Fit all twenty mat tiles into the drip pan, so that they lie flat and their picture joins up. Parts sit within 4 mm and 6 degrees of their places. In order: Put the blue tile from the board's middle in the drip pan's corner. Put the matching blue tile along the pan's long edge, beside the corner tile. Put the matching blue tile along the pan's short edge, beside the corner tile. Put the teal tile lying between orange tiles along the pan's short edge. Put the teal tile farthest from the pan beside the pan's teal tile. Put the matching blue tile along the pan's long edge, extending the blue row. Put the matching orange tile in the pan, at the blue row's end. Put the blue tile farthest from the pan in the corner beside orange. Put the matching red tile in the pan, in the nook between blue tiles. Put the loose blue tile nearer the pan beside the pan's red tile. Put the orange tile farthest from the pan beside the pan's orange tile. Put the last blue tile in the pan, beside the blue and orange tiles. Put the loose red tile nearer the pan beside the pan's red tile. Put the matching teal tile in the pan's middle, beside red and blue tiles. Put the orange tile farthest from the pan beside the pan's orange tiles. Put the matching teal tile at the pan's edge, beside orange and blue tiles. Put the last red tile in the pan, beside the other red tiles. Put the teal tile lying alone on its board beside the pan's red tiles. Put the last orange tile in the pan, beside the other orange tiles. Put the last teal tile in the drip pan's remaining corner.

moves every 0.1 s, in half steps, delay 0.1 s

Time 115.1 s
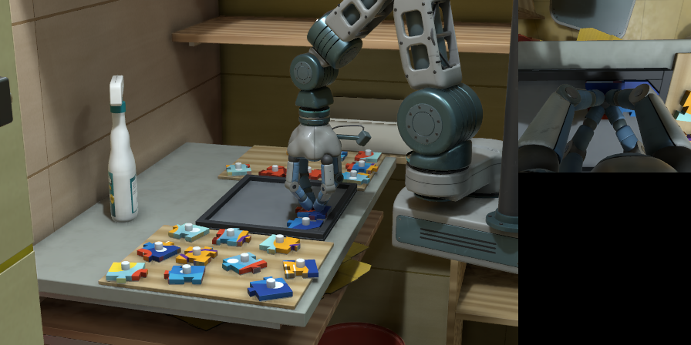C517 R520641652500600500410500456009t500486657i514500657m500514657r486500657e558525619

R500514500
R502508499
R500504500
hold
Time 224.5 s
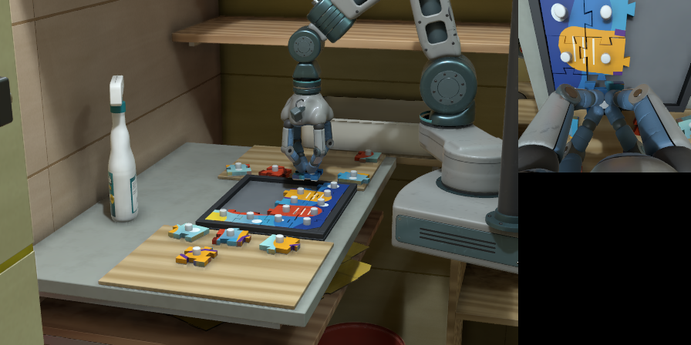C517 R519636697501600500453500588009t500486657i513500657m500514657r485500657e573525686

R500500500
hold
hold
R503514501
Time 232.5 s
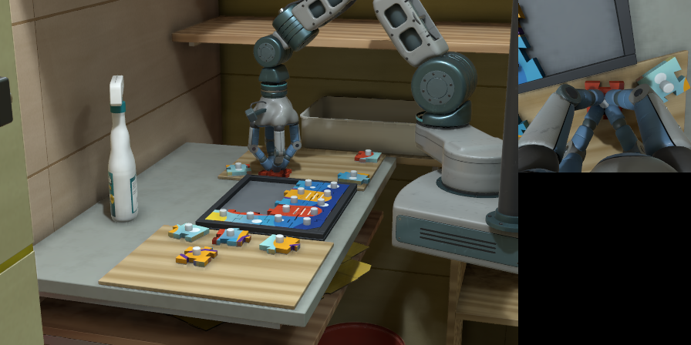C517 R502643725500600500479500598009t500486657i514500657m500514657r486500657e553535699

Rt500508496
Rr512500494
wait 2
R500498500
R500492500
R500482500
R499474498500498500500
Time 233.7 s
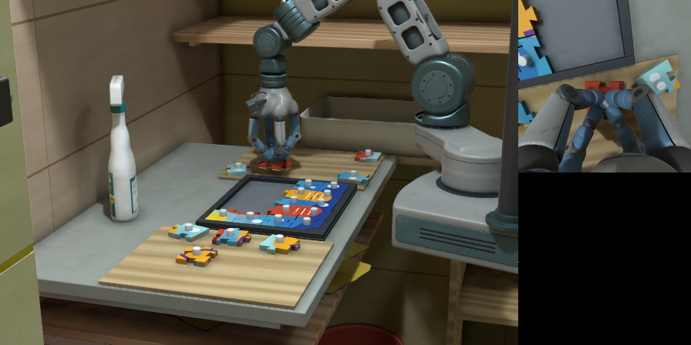C517 R502637723500600500474500596009t500486657i514500657m500514657r486500657e556532697

R484486414500428500500
R483492401499418498500
R483498397499414498500
R482500395499414498500
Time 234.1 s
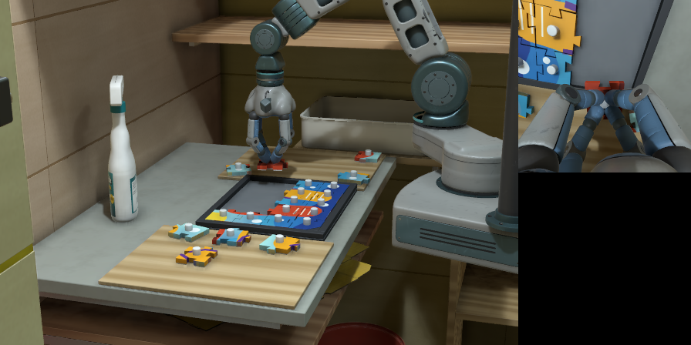C517 R499633707500600500432500573009t500486657i514500657m500514657r486500657e558529689

R482500395500414500500
R480500396498414501500
R482500395497414499500
R481502397497416499500
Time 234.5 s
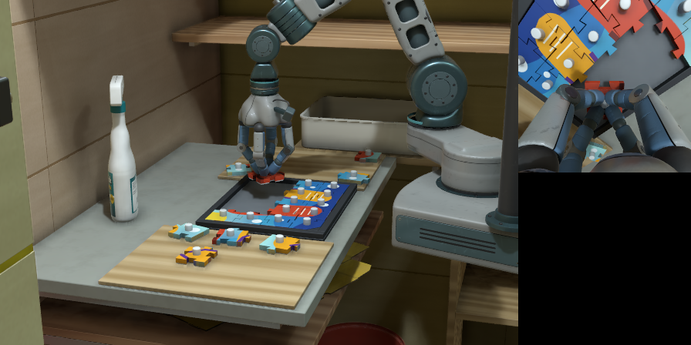C517 R496633685500600501402500520009t500486657i514500657m500514657r486500657e556528681

R483506407500424500500e481508469
R487508421500436500500
R493512447500454500500
R493512468498472501500
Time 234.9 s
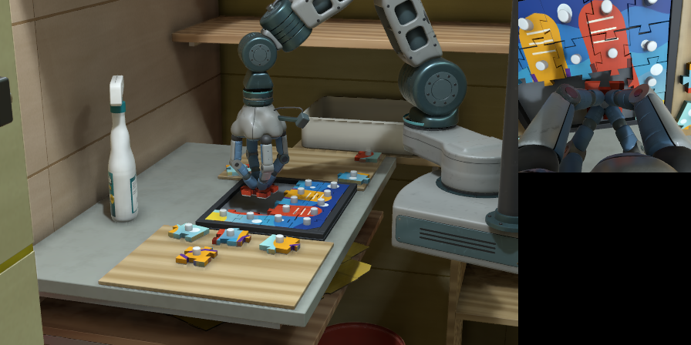C517 R493634665501600501406501466009t500486657i514500657m500514657r486500657e552529674

R497510488
hold
R500500500500500500500
hold
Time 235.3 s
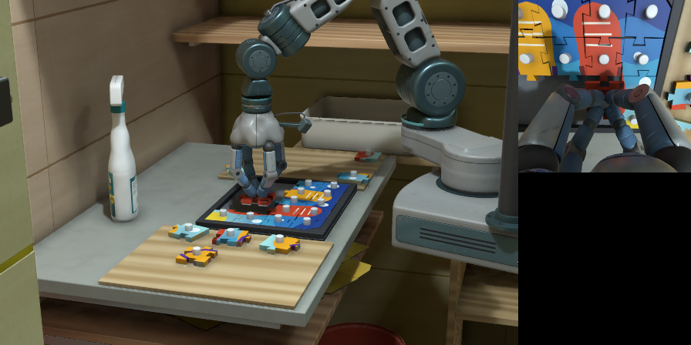C517 R492636661500600500411500454009t500486657i514500657m500514657r486500657e550530673

hold
R501512502
R503522501500502500500
R501524502
R501518502
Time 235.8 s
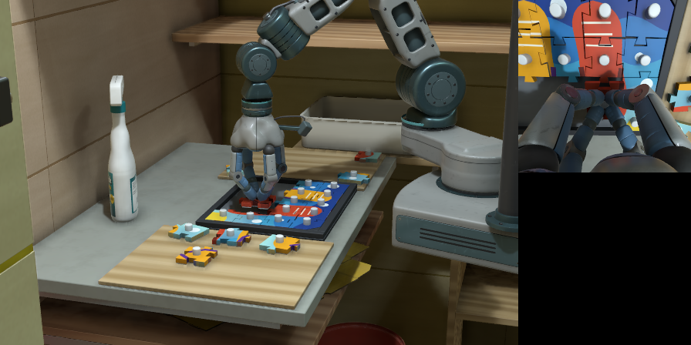C517 R492639661500600500411500454009t500486657i514500657m500514657r486500657e549530673

R501514502
R500512500
R502512499
R500510500
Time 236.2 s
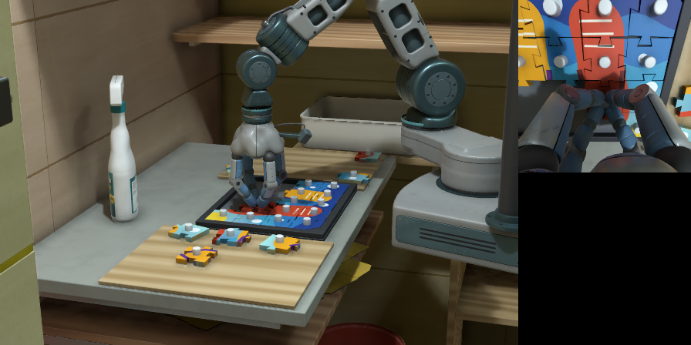C517 R493642661500600500411500454009t500486657i514500657m500514657r486500657e547531672

R500506500
hold
hold
Rt500504498i494500497m500494497r506500497
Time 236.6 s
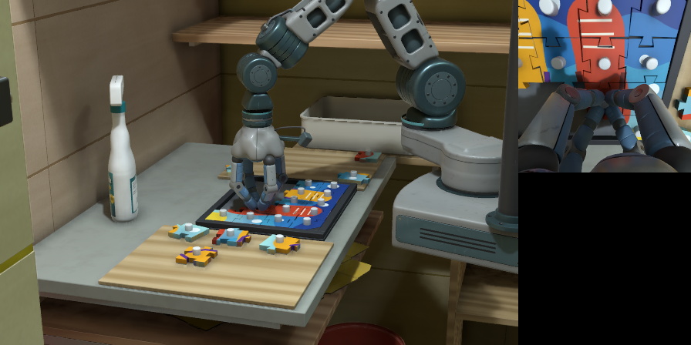C517 R493643661500600500411500455011t500485658i515500657m500515658r485500658e547532672

Rt500499500i501500500m500499500r501500500
Rt500498500i502500500m500502500r498500500
Rt500496500i504500500m500504500r496500500
Rt500494500i506500500m500507500r493500500
Rm500507500r493500500
Rm500507500r494500500
Rt500498500r495500500
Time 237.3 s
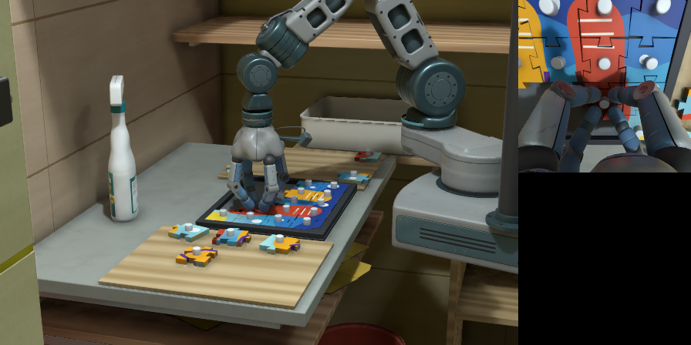C517 R493643661500600500411500455023t500479657i520500657m500521657r479500657e547532672

R500494500m500502500r499500500
R500480500m500499500r501500500
R498464494t500502499i497500499m500497499r503500499
R494454485t500506498i492500497m500492497r508500497
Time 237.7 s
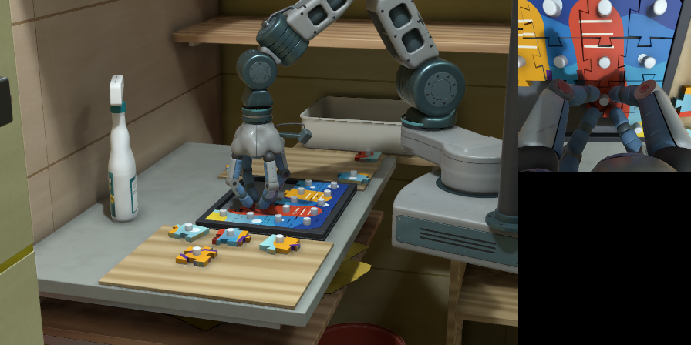C517 R493641661500600500411500455026t500478657i521500657m500523657r477500657e548531672

R485454465500498500500t500501500i498500500m500499500r501500500
R475460439500494500500t500502499i496500498m500496498r504500498
R463472411500492500500t500497501i505500502m500503502r497500502
R456486393499492498500
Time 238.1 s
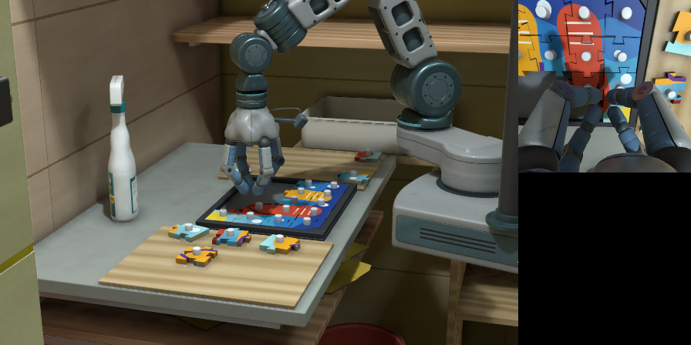C517 R489632652500600500412500452019t500481656i516500656m500519655r482500656e549529670

R457496390499492498500
R461500401500492500500
R470502423
R482504451
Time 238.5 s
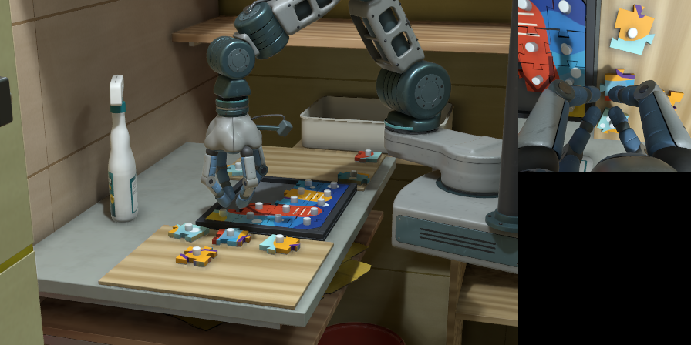C517 R481631630501600500415501447024t500479657i521500658m500521657r479500658e539532659

R490504476498498501500
R497502493
hold
hold
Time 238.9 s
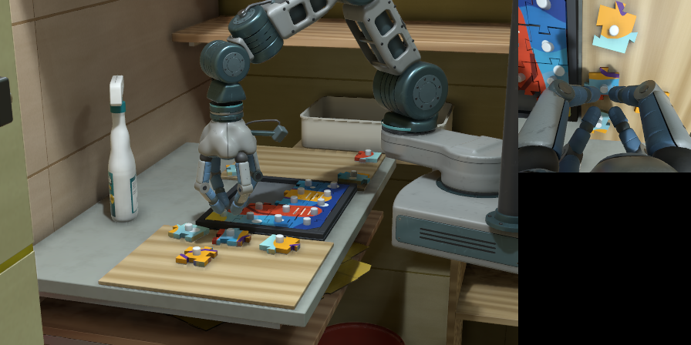C517 R479631625501600500415500447024t500479657i521500658m500521657r479500658e536533655

hold
R501516502
R499534503
R501546502
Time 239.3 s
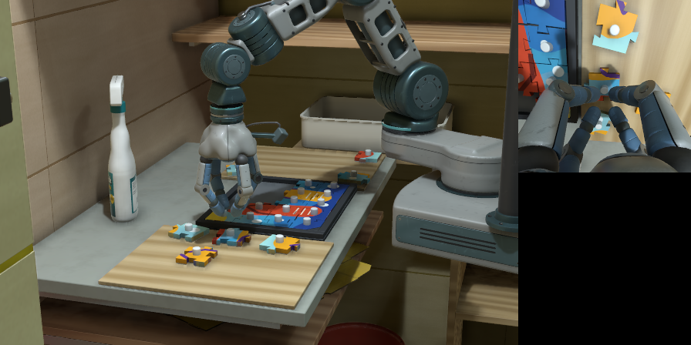C517 R479634626501600500415500447024t500479657i521500658m500521657r479500658e536534655

R500544500e488520496
R500536500
R500524500
R500514500
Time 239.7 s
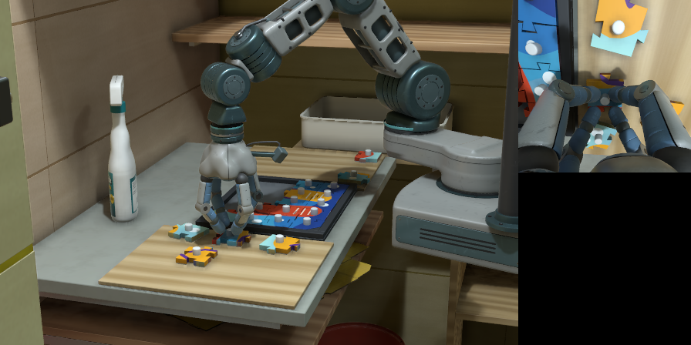C517 R479642626501600500415500447024t500479657i521500658m500521657r479500658e533537654

R502508499
hold
R500502500
Rt500504500i495500500m500495500r505500500
hold
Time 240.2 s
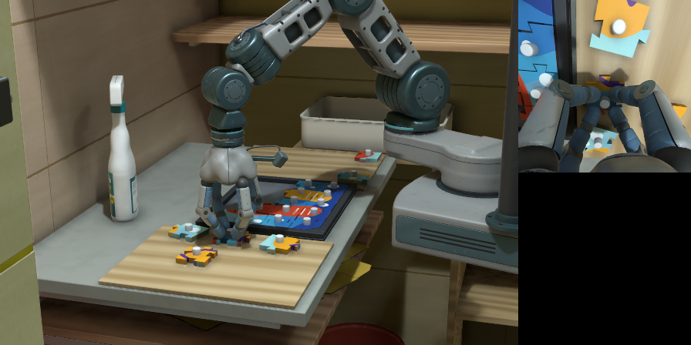C517 R479643626500600500415500447024t500479657i521500658m500521657r479500657e532538653

Rt500504500i495500500m500495500r505500500
Rt500504500i495500500m500495500r505500500
Rt500504500i495500500m500495500r505500500
Rt500504500i497500500m500495500r503500500
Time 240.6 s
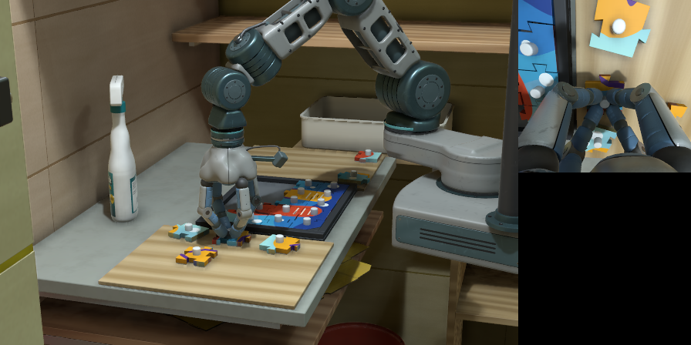C517 R479643626500600500416500447013t500484657i516500658m500516658r484500658e532538653

Rt500501499i497500498m500497498r503500498
Rt500503498i492500496m500493496r508500496
Rt500506496i488500493m500488493r512500493
Rt500507496i487500493m500488493r513500493
hold
Rr512500494
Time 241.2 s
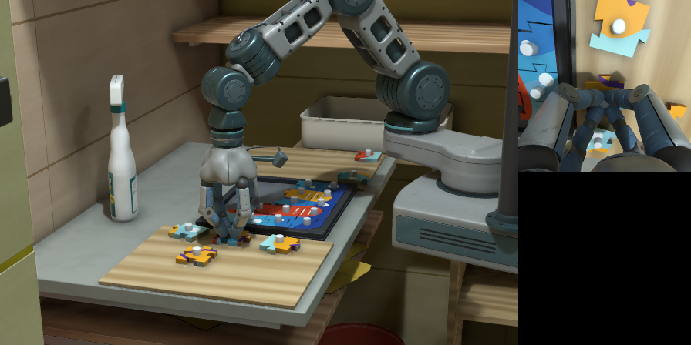C517 R479643626500600500416500447009t500486656i514500657m500514657r486500657e532538653

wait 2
R500498500
R500492500
R500482500
R501474502
R503470507502494499500
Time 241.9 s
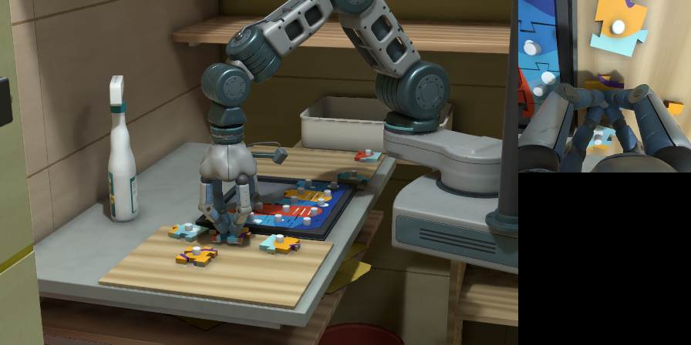C517 R479641626500600500416500447009t500486656i514500657m500514657r486500657e533537654

R508468518500484500500
R516472539500464500500
R523476562500446500500
R529486581500432500500
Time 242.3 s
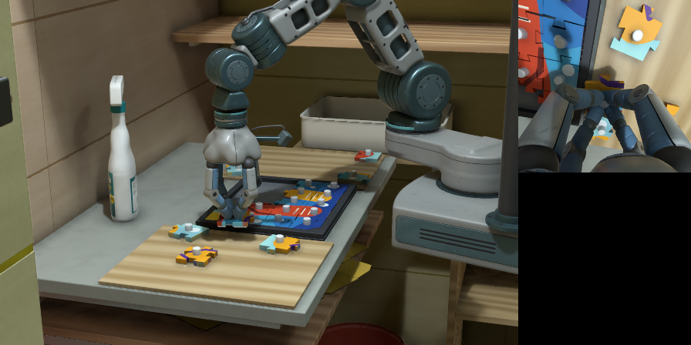C517 R481635631500600500427500432009t500486656i514500657m500514657r486500657e537534657

R535494589500422500500
R537498595500416500500
R537498595500414500500
R537500595502414499500
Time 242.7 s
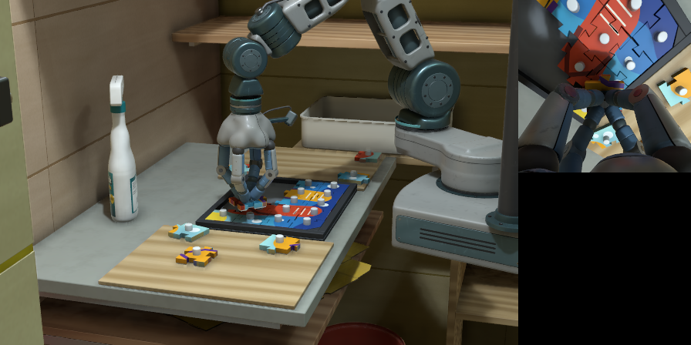C517 R488634650500600500474500403009t500486656i514500657m500514657r486500657e546531667

R536502593502416499500
R533504584501424497500
R528506573499434498500
R519510551500454500500
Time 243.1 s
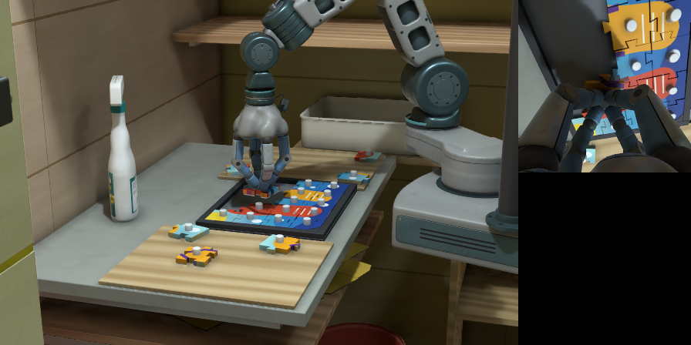C517 R495634669501600500530500405009t500486656i514500657m500514657r486500657e554529676

R512512530501474502500
R505510511502488499500
R501504502502496499500
hold
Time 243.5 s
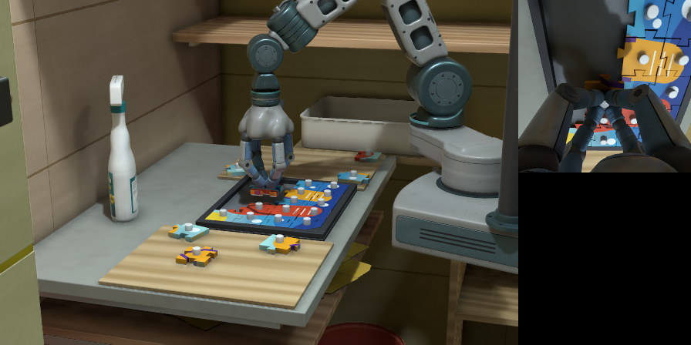C517 R497636674501600500547500412009t500486656i514500657m500514657r486500657e555529679

hold
hold
R501512502
R503524501500502500500
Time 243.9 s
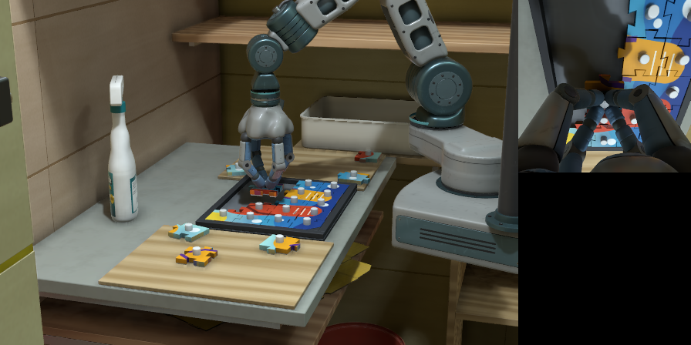C517 R497636674500600500547500412009t500486656i514500657m500514657r486500657e555529678

R503526501
R500518500
R500514500
R500512500
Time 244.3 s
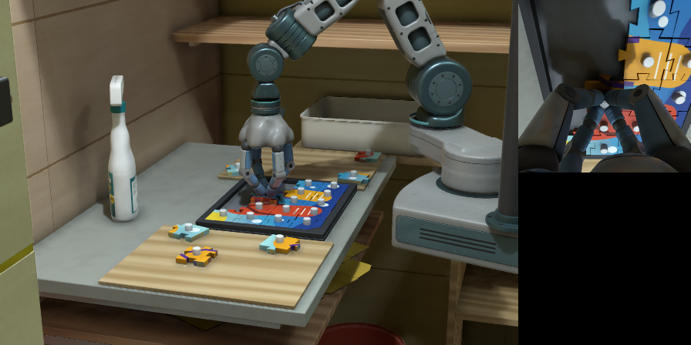C517 R497641674500600500546500411009t500486656i514500657m500514657r486500657e553531678

R500512500
R500510500
hold
hold
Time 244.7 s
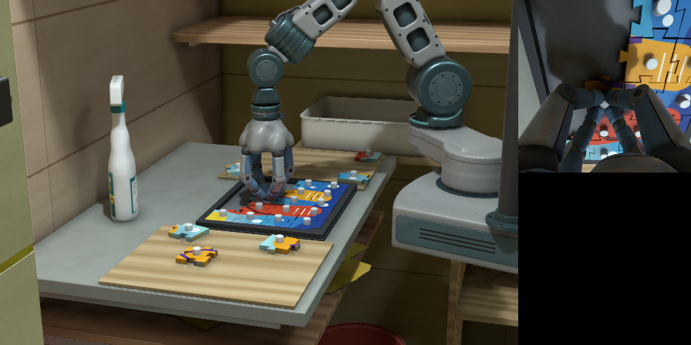C517 R497643674500600500546500411009t500486656i514500657m500514657r486500657e552531678

Rt500504498i490500495m500492496r509500495
Rt500501500i497500499m500497499r503500499
Rt500499500i501500500m500501500r499500500
Rt500497500i503500500m500503500r497500500
Rt500495500i505500500m500505500r495500500
Rt500496500
R500502500t500499500m500503500
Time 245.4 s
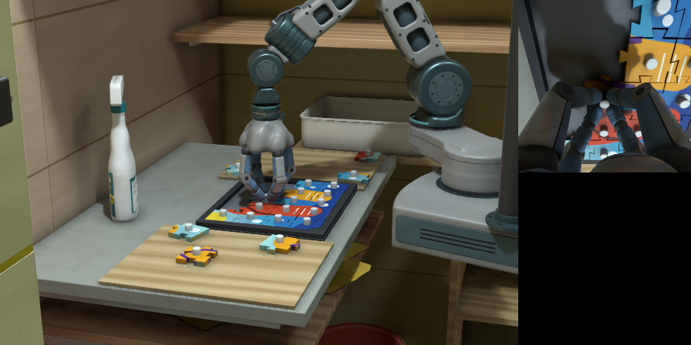C517 R497643674500600500546500411017t500481657i517500657m500517657r483500657e552531678

Ri503500500m500502500r497500500
R500500500m500502500
R500488500m500502500
R499472498
R496456491t500499500i501500500r499500500
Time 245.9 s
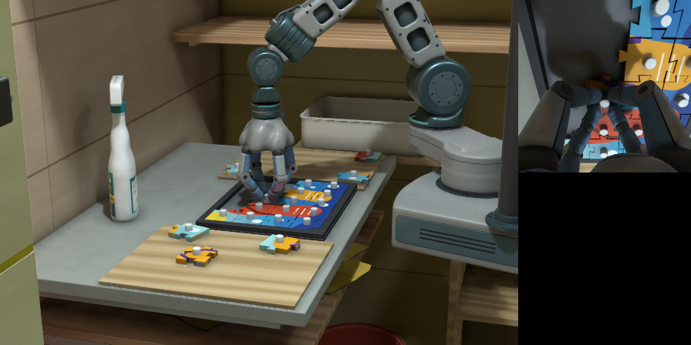C517 R497642674501600500546500411020t500481657i520500657m500520657r480500657e552531678

R489452479t500498500
R476456452500502500500
R463464427
R454478404500502500500m500501500
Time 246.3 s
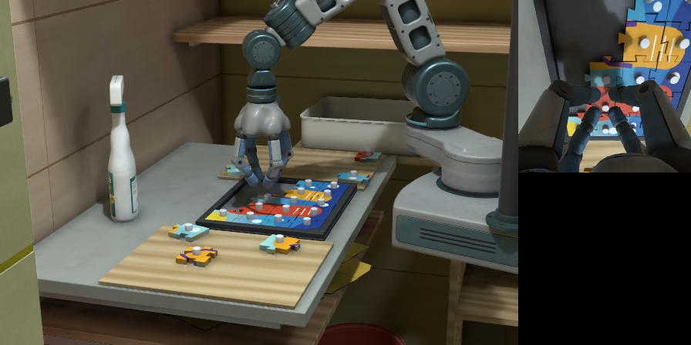C517 R494633667500600500545500411022t500479657i521500657m500521657r479500657e555529676

R449490391500504500500t500499500e451518455
R446498386t500499500
R445500384t500500501
R445502384498502501500
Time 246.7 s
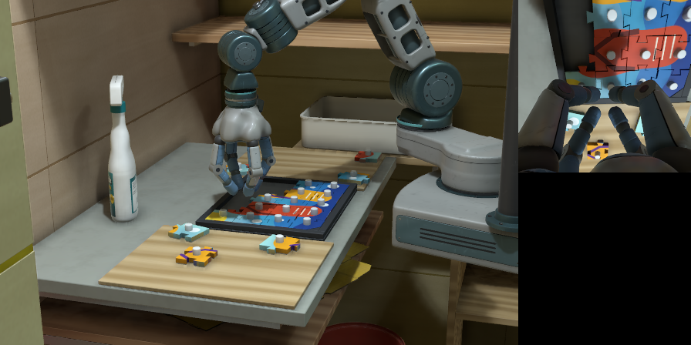C517 R484630645500600501544501410024t500478657i521500657m500521657r479500657e546532667

R445502384498504501500
R446500386498504501500
R445500389500504500500
R452502399
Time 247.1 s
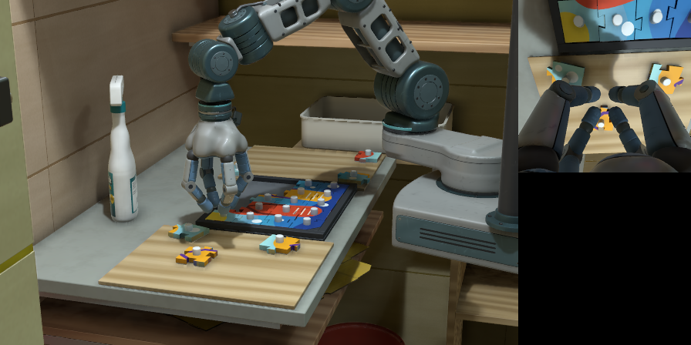C517 R473631621501600500541500409023t500479658i521500657m500521657r479500657e533536653

R460504413
R473504440499502503500
R484504466
R493502488
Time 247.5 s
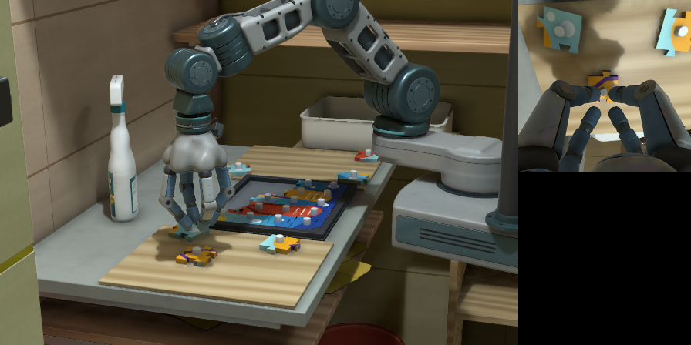C517 R466631604501600501540500408023t500479658i521500657m500521657r479500657e523542641

hold
hold
hold
R500516500
R498532501
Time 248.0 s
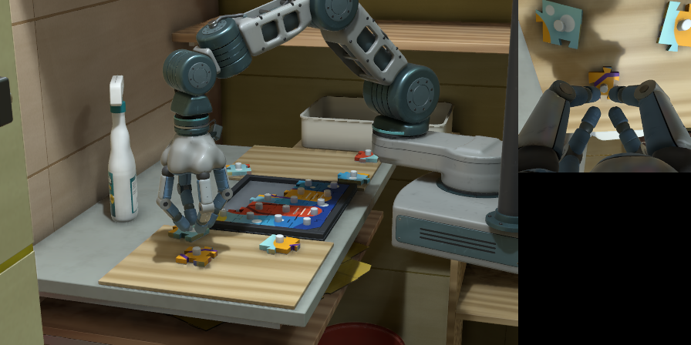C517 R465632603500600500540500408023t500479658i521500657m500521657r479500657e523543639

R498544501
R501544502
R503536501
R500526500
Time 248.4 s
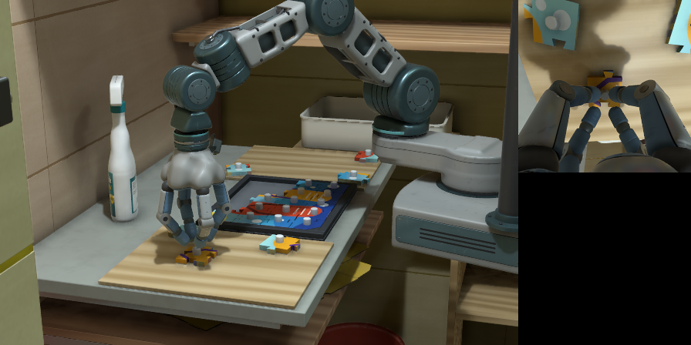C517 R465639604500600500540500408023t500479658i521500657m500521657r479500657e521545638

R500514500
R500508500
hold
hold
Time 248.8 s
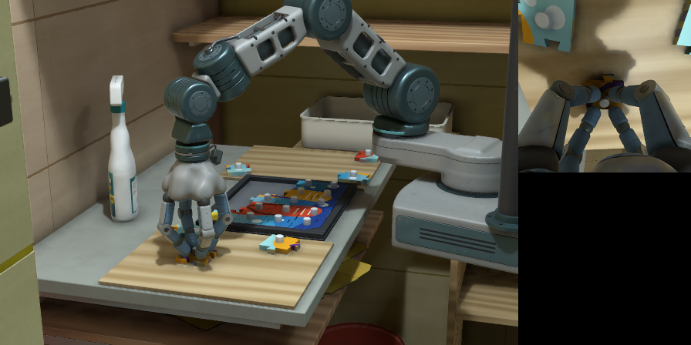C517 R465643603500600500540500408023t500479658i521500657m500521657r479500657e520547638

Rt500505500i495500500m500496500r504500500
hold
Rt500505500r504500500
R500502500t500499499i495500500m500496500r504500500
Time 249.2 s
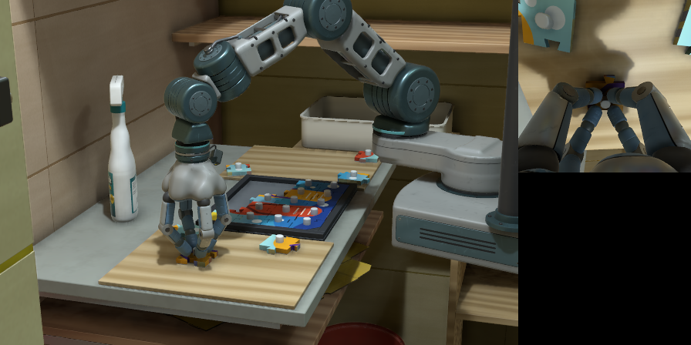C517 R465643604500600500540500408016t500483658i517500657m500518657r482500657e520547638

Ri495500500m500496500r504500500
Rt500498500i498500500m500501500r504500500
Rm500499500r499500500
Rt500503499i495500497m500495498r504500498
Rt500506497i490500495m500490495r509500495
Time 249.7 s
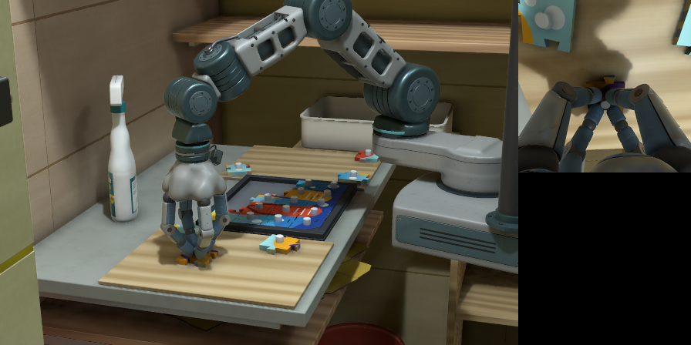C517 R465643603500600500540500408017t500481657i515500658m500517658r484500657e520547638

Rt500508496i487500493m500487494r512500494
Ri488500494
hold
Rt500503499
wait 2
R500496500
R500492500
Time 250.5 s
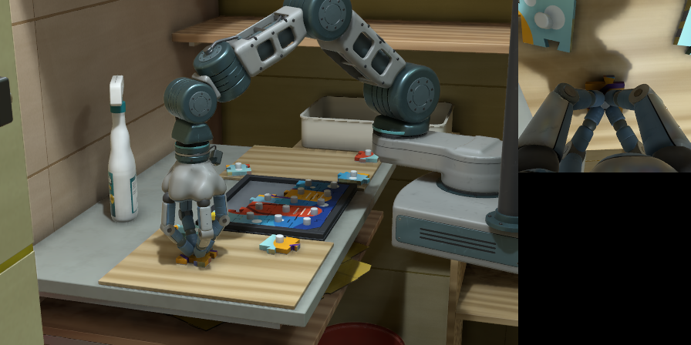C517 R465643604500600500540500408009t500487655i514500657m500515657r486500657e520547638

R500482500m500489494
R501474502
R505470511
R510468524
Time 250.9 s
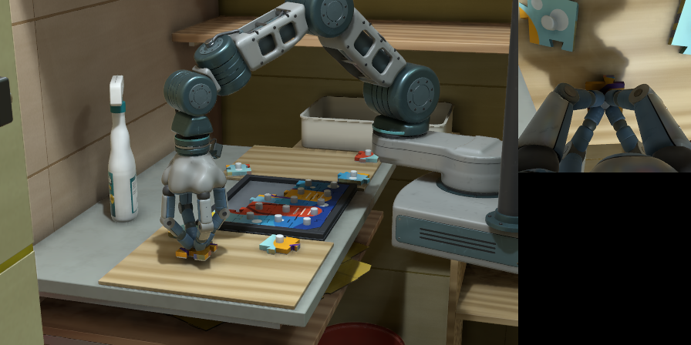C517 R465639604500600500540500408009t500487655i514500657m500515657r486500657e521545638

R523472549500498500500
R533478575
R545486598499498498500e548474569
R550492611e555476575
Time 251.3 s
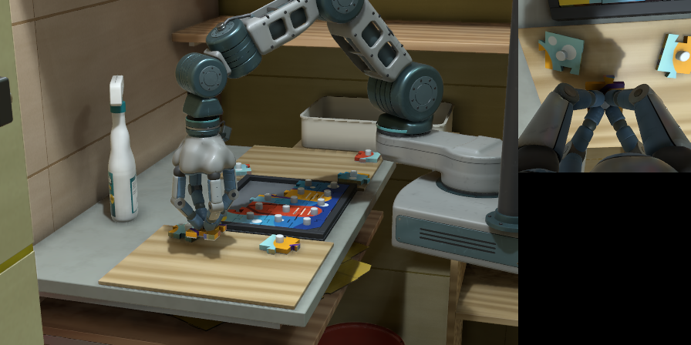C517 R470634616500600500541500409009t500487655i514500657m500515657r486500657e526540646

R553496617500498500500
R553498617
R555498616502498499500
R553500619501498497500
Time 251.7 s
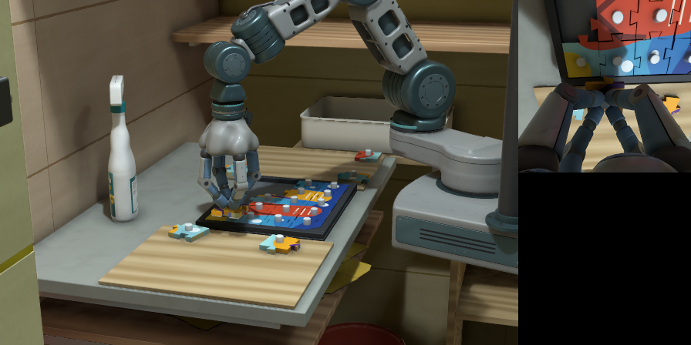C517 R480634640500600500542500409009t500487655i514500657m500515657r486500657e538535661

R553500617501496497500
R553500617
R555498616500498500500
R552500615i488501494r511501494
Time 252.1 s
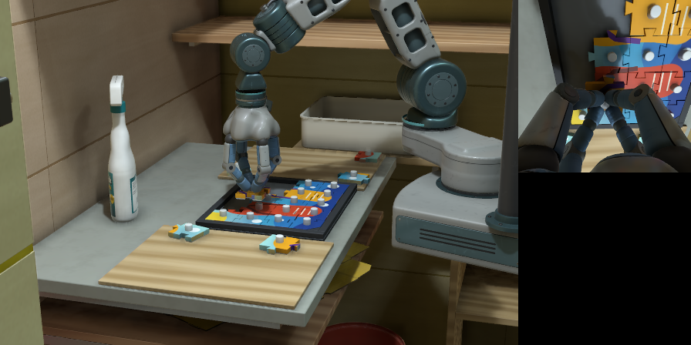C517 R491634665500600500544500410009t500487655i514500657m500515657r486500657e550531673

R547504604500498500500i488501494r511501494
R540508587i488501494r511501494
R528510562i488501494
R515514537502500499500i488501494
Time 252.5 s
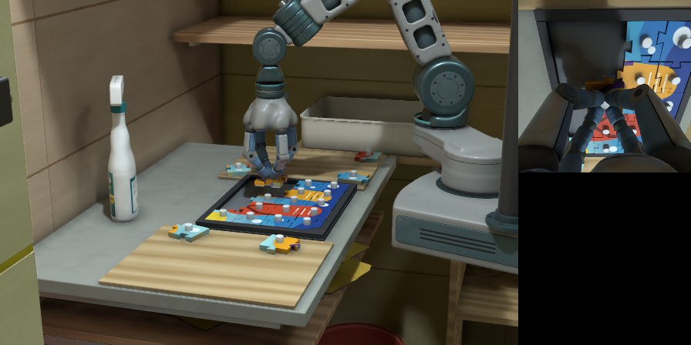C517 R500635685500600500545500411009t500487655i514500657m500515657r486500657e559529682

R506510515i488501494
Ri488501494r511501495
Ri488501494r511501495
Ri488501494r511501495
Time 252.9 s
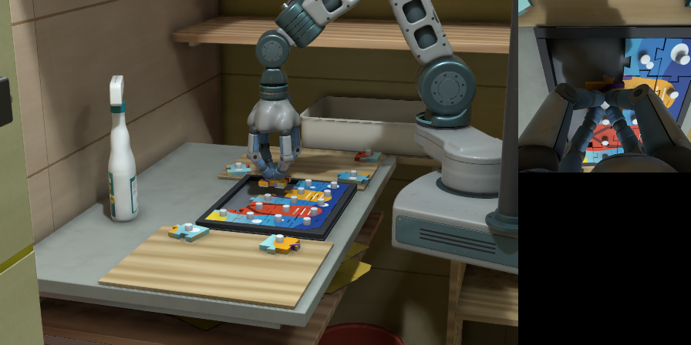C517 R501636688500600500545500411009t500487655i514500657m500515657r486500657e560529684

Ri488501494r511501494
R500506500i488501494r511501494
R503518501i488501494r511501494
R503524501t500502499i488501494r511501494
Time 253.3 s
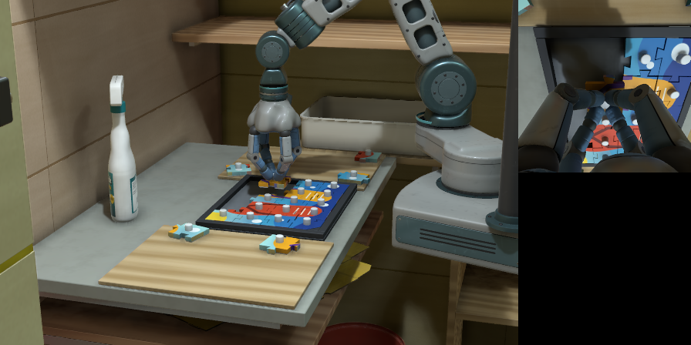C517 R501637688500600500545500411009t500487655i514500657m500515657r486500657e559529684

R503522501i488501494r511501494
R500516500i488501493r511501494
R500512500i488501493r511501494
R500512500i488501493r511501494
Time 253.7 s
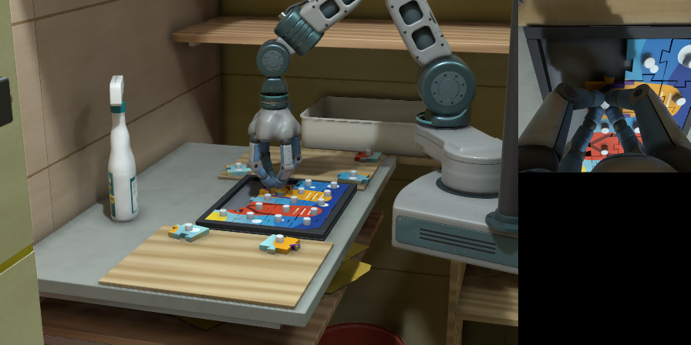C517 R502641688500600500545500411010t500486655i514500657m500515657r486500657e557530684

R500512500i488501494r511501494
R500508500i488501494r511501494
Ri488501494r511501494
Ri488501494r510501494
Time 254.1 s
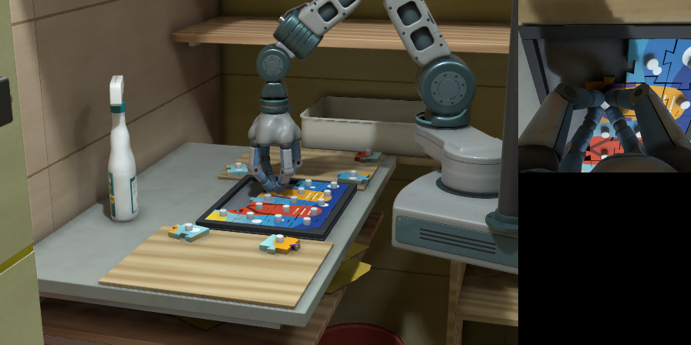C517 R502643688500600500545500411010t500486655i514500657m500515657r486500657e556531684

Ri488501494r511501494
Ri488501494r511501494
Ri491501496m500492496r508501496
Rt500501500i497500499m500497499r503500499
Rt500499500i501500500m500501500r499500500
Rt500497500i503500500m500503500r497500500
R500502500t500496500i504500500m500503500r497500500
hold
Rt500499500i502500500m500502500r498500500
Ri502500500m500502500
